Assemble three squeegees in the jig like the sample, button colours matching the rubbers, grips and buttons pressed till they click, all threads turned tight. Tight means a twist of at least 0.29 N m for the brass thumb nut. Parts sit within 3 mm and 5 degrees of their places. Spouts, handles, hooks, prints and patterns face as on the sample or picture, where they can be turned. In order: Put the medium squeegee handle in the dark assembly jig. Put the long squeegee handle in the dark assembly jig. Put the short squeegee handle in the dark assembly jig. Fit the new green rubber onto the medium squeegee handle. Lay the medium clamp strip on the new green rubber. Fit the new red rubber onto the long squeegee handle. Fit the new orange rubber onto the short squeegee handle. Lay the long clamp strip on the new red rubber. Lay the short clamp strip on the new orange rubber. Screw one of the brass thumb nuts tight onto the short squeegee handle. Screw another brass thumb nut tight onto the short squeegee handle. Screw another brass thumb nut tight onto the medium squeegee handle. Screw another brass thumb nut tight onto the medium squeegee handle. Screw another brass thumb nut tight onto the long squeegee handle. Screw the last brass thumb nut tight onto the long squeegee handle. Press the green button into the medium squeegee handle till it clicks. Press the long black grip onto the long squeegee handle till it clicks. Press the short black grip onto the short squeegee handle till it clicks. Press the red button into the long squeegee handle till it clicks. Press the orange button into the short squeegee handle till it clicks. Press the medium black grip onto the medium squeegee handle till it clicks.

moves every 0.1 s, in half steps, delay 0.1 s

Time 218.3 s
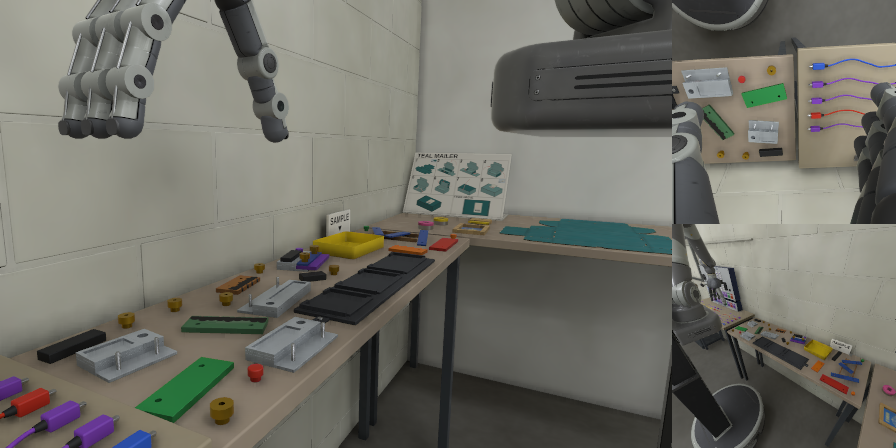C509 R475491351500600500446500416152t500408676i530590678m500590678r470590678e545359381

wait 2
R500498500
Re508508502
Re511514503
Re514516504
Re514516504
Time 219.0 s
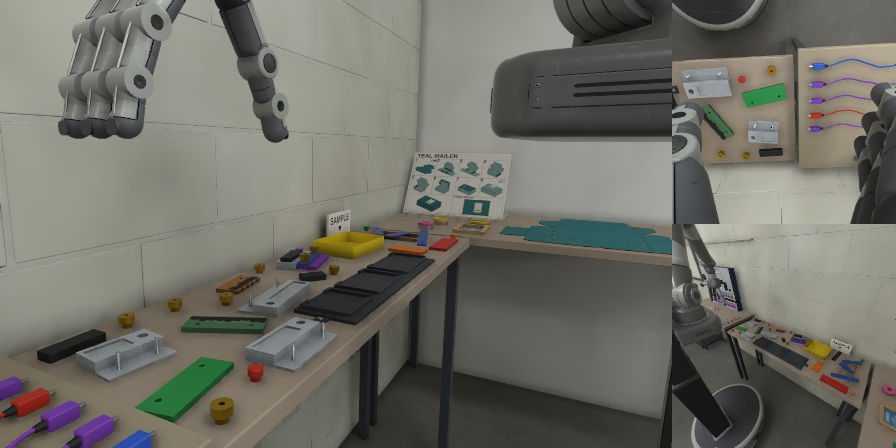C509 R475491351500600500446500416152t500408676i530590678m500590678r470590678e546361382

Re516520504
R500498500e517524506
Re519528505
Re519530505
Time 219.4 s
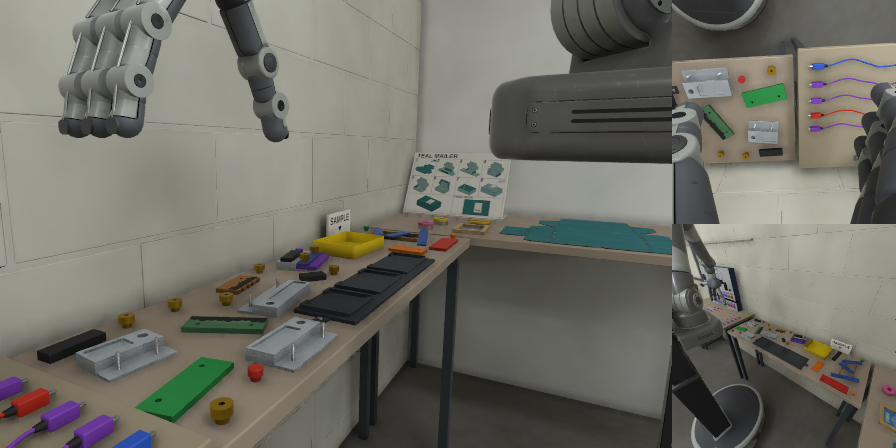C509 R475491351500600500446500416152t500408676i530590678m500590678r470590678e550365383

Re519532505
Re519534505
Re519534505
Re518534503
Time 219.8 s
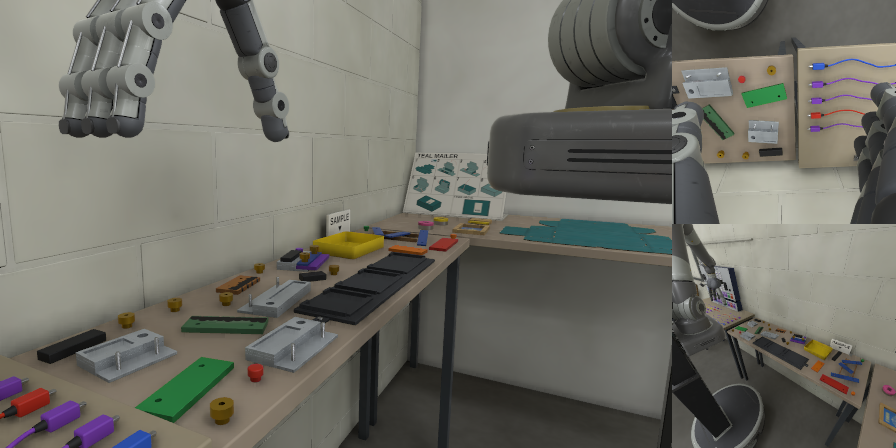C509 R475491351500600500446500416152t500408676i530590678m500590678r470590678e554372384

Re516534504
Re516534504
Re514536504
Re514536504
